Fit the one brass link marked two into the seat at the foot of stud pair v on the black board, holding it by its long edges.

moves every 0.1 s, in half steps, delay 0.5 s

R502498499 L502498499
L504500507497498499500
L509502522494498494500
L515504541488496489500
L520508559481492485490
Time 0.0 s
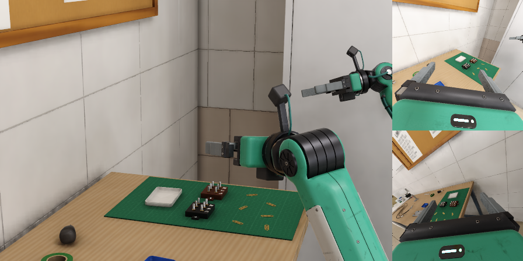C515 R581582670403516483488528595110e680644640 L522573508459520589591513539110e581635414

L525512574478490482500
L530518583475490481490
L534524588474490479500e425466595
L534526588474490479490e432468605
L536530587473490479500e440466609
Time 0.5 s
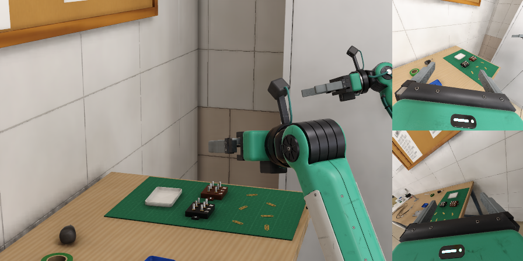C515 R581582670403516483488528595110e680644640 L524575515458529586591510541101e576633417

L535532585473490479489
L537534585474490479500e453452592
L536538583474490479490e450428568
L536542581474490479500e450410555
L535544579474490479489e455406558
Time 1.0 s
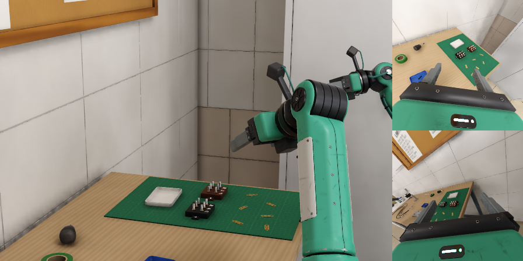C515 R581582670403516483488528595110e680644640 L531581538459555573588503548080e557624438

L535546579479492481500e473434567
L533546580488496487489e494474573
L531548580e511506574
L529550581499500498488
L526554578
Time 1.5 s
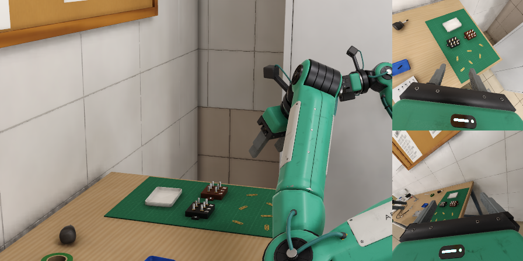C515 R581582670403516483488528595110e680644640 L539591560465576554583499556059e543608460

L524556576502500499492
L521564575
L518568572
L511568563
L506566553
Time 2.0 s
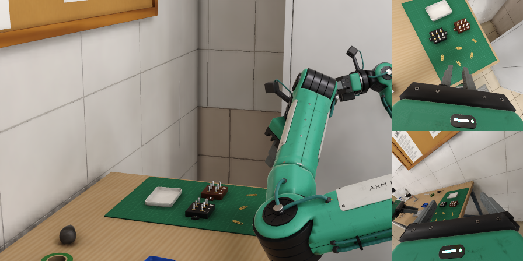C515 R581582670403516483488528595110e680644640 L548606584470585543580497560025e542601479

L501556535503502501500
L496544522
L497526511
L499510504
hold
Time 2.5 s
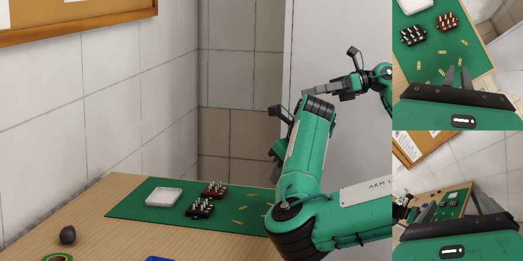C515 R581582670403516483488528595110e680644640 L552624603471585543580497560017e548606493

hold
hold
hold
hold
L503498495
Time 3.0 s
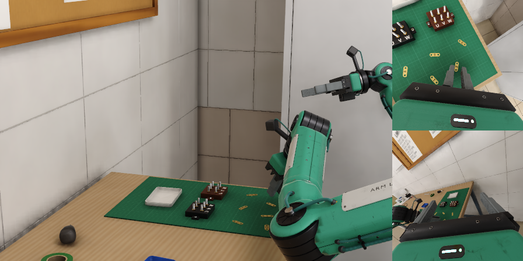C515 R581582670403516483488528595110e680644640 L551632608471585544581497559017e551610496

L503496495
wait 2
L502500499
L497510505
L493520513
L492524513
L495522510
L499518503502498499500
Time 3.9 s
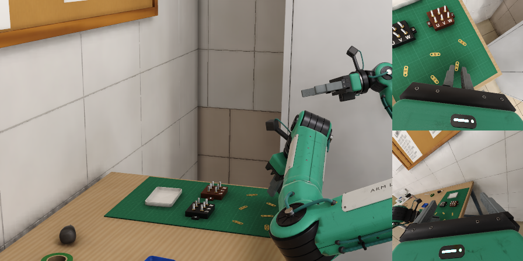C515 R581582670403516483488528595110e680644640 L551632608471585544581497559017e551610496

L500512500
L499506498
hold
hold
hold
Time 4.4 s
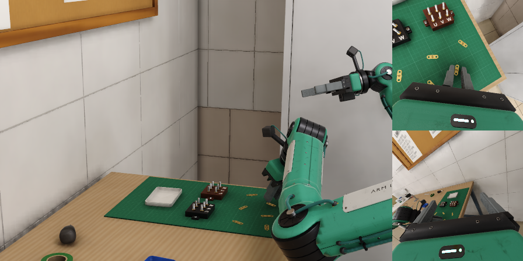C515 R581582670403516483488528595110e680644640 L549638611471585544581497559017e552611497

L501500497
L501506497
L501512497
L501516497
L501518497
hold
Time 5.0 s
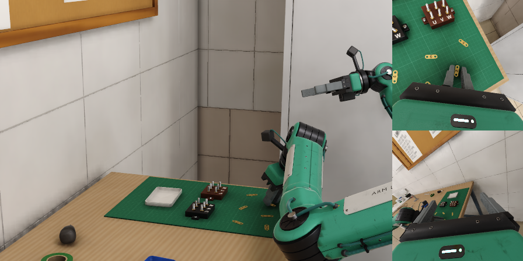C515 R581582670403516483488528595110e680644640 L549640611471585545580496560017e553612497

hold
hold
L501518497497500497483
hold
L504518499
hold
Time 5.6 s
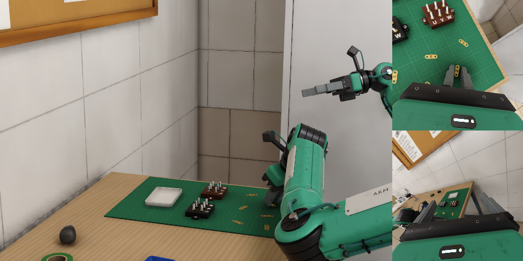C515 R582582670403516483488528595110e680644640 L549640611469584545580497560017e553613497

R501498497
hold
hold
hold
hold
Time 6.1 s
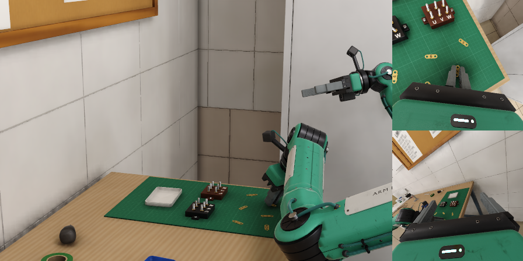C515 R582582670403516483488528595110e680644640 L549640611470584545580497560009e553613497

L497502497
L492486494499498498500
L478466490500488500500
L464450484498476501500
L464458484498478501500
L480480489500488500500
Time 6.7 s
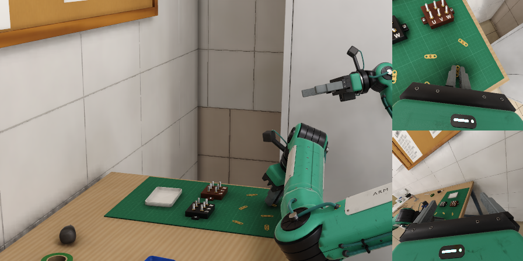C515 R582582670403516483488528595110e680644640 L549640611470584545580497560009e553613497

hold
hold
L513496496500502500517
L525494494500504500500
L540496494502506499500
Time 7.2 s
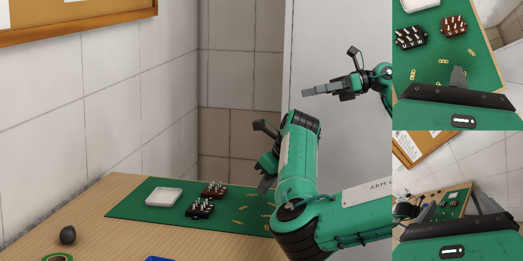C515 R582582670403516483488528595110e680644640 L542632609465585539571497570000e551609498

L546500494503508501500
L537504497501510502500
L521508500500510500500
L509506501
L504502499
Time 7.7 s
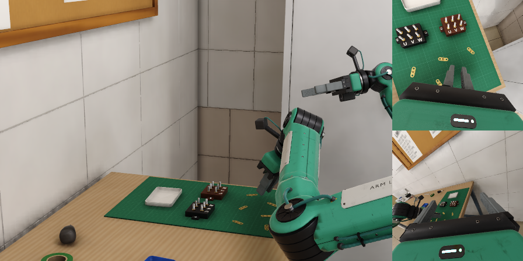C515 R581582670403516483488528595110e680644640 L544631608465585540572497570017e551609498

hold
hold
hold
L496508508
L493518517
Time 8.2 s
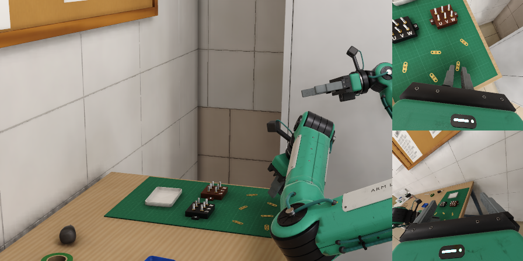C515 R581582670403516483488528595110e680644640 L551633608468584543577496564017e551610497

L493524517
L495522510
L499518504
L500514500
hold
hold
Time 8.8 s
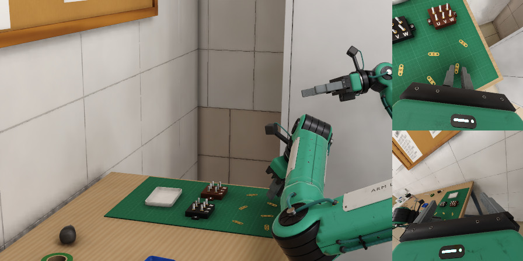C515 R581582670403516483488528595110e680644640 L550636610468585543577496564017e552611498

hold
L501502497
L501508497
L501512497
L501516497
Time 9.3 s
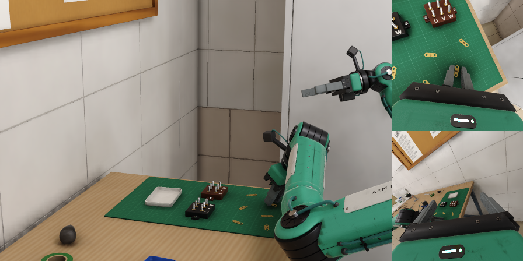C515 R581582670403516483488528595110e680644640 L550640612468585543577496564017e553612499

L501518497
hold
hold
L501518497497500497483
hold
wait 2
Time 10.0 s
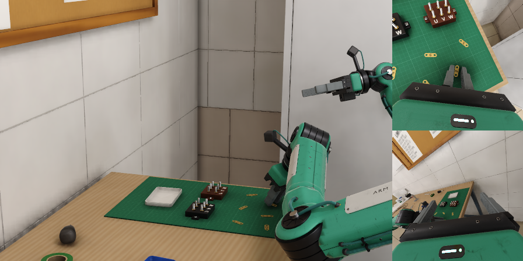C515 R582582670403516483488528595110e680644640 L550640612467584544577497564017e553612498

hold
hold
L502504499
L497488499501498496500
L479466492499488498500
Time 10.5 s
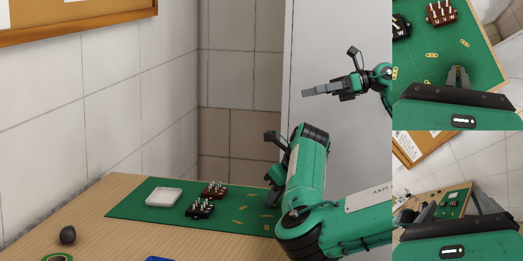C515 R581582670403516483488528595110e680644640 L549640611467584543577498564009e553612499

L461446483500478500500e478458505
L442448476498472501500e470444499
L426460471498470501500e475454495
L417474469499470503500
L412482467499470503500
L415490468499472503500
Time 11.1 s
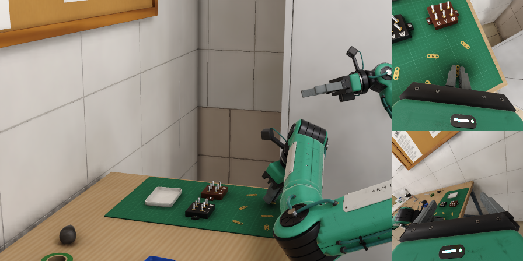C515 R581582670403516483488528595110e680644640 L547637611467585541574497567009e553611499

L415498468498472501500
L423506469498472501500
L433510473499472503500e489470499
L452512479499480503500e489470499
L468508485501488502500
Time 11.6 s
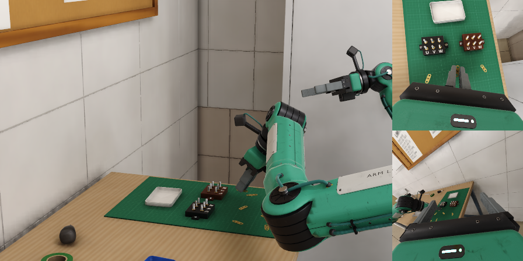C515 R581582670403516483488528595110e680644641 L527628604456585530554498584009e547601497

L487506492
L497502497500498500500
hold
L504498499
hold
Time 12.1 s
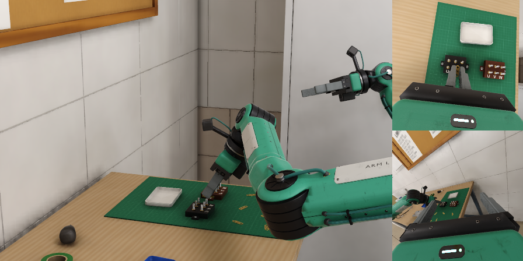C515 R581582670403516483488528595110e680644640 L508630597450585517532500595009e544595496

hold
hold
L499498498
L496500499
L492500502
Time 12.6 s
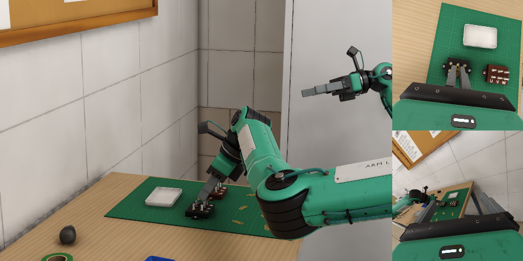C515 R581582670403516483488528595110e680644640 L506631596450585516530500596009e544595496

L492500502
L496500501
L499502498
L501504497
L501504497
hold
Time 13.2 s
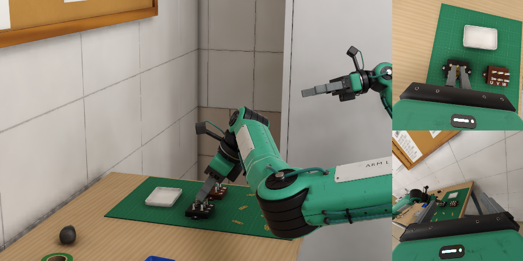C515 R581582670403516483488528595110e680644640 L505631597450585516530500596009e544595497

L501502497
hold
L501504497
hold
L501508497
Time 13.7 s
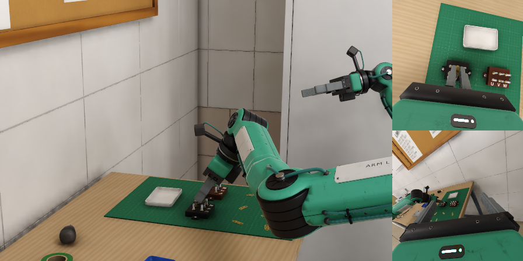C515 R581582670403516483488528595110e680644640 L504632597449585516530500595009e545595497

L501512497
L501498497
hold
hold
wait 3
L501498497
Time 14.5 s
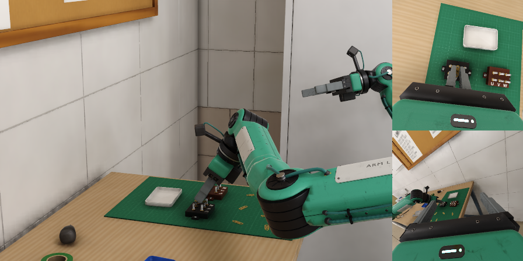C515 R581582670403516483488528595110e680644640 L504632597449585516530500595009e545595497

L502500499
hold
L502500499
L502500499
L501500497
L501502497
L501504497
L501504497
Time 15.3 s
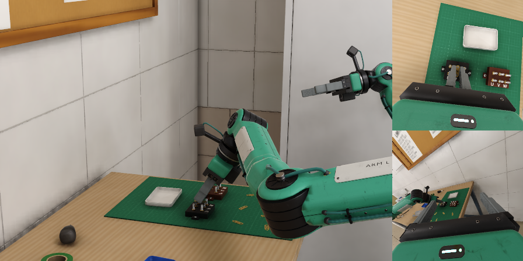C515 R581582670403516483488528595110e680644640 L504633597449585516530500596009e545595497

L501506497
L501508497
L502510499
L502508499
hold
